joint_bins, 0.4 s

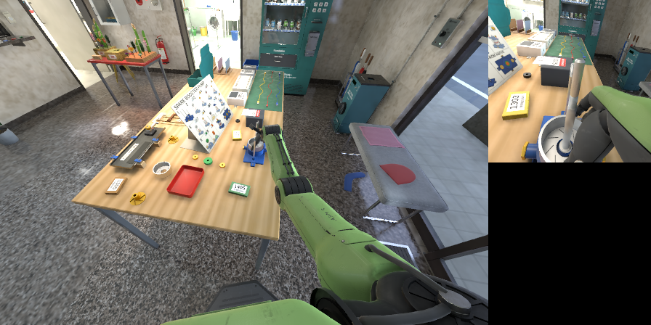R joints 51 3 44 -50 41, 778 -171 75, 25 36 -90, 83 -56 0, 62, tips 15 -6 124, 15 99 126, 6 44 64, -10 43 57. Torso joints 719. Base. Head -8 48. Camera 128 -11 653, 66 -9 -74, -14 -99 0

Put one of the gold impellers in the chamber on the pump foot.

128 128 128 128 128 180 128 127 129 128 129 128 128 128 133 128 127 132 128 128 128 128 128 128
